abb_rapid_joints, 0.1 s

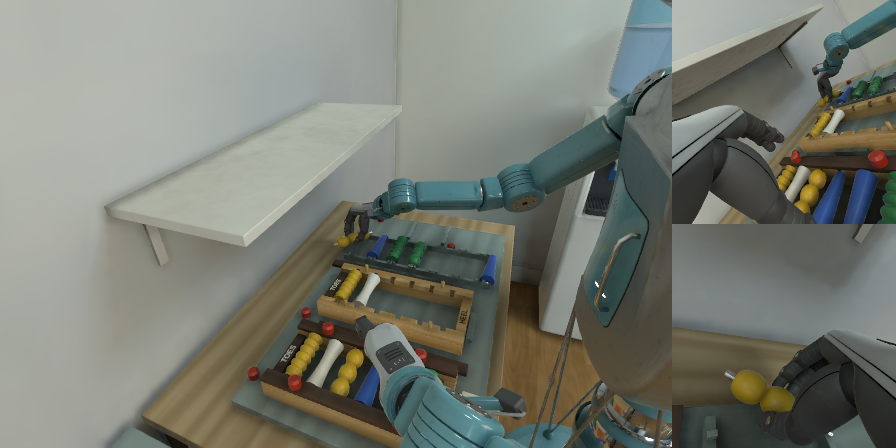R joints 46 11 -35 65 -9 -61 77, 678 -195 52, 30 15 -94, 78 -61 15, 24, tips 15 27 124, 21 66 125, 4 66 125. L joints -13 69 5 118 107 -34 -38, 420 283 170, 20 -39 -90, -70 59 -41, 96, tips 15 12 123, 21 -106 124, 4 -106 125. Torso joints 303. Base. Camera 315 623 618, 39 -77 -50, -91 -42 -6
T_ROB_R: MoveAbsJ [46.3,10.5,-34.8,64.6,-8.7,-61.2,77.2], vmax, fine, tool0;
T_ROB_R: g_MoveTo 24.0;
T_ROB_R: Set_thumb [15.3,27.1,124.1];
T_ROB_R: Set_index [20.7,65.9,125.1];
T_ROB_R: Set_middle [3.7,66.3,124.8];
T_ROB_L: MoveAbsJ [-12.5,69.0,5.0,118.3,106.6,-33.5,-38.3], vmax, fine, tool0;
T_ROB_L: g_MoveTo 96.0;
T_ROB_L: Set_thumb [15.2,12.0,123.1];
T_ROB_L: Set_index [21.2,-105.6,124.2];
T_ROB_L: Set_middle [4.1,-106.2,125.3];
Set_torso [302.9];
Set_base [0.0,0.0,0.0];

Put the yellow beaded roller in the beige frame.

T_ROB_R: MoveAbsJ [45.1,13.4,-34.7,73.9,-6.0,-64.0,72.5], vmax, fine, tool0;
T_ROB_R: g_MoveTo 9.4;
T_ROB_R: Set_thumb [16.3,40.2,120.5];
T_ROB_R: Set_index [20.2,56.4,122.3];
T_ROB_R: Set_middle [4.3,62.2,123.5];
Set_base [-0.1,0.0,0.0];
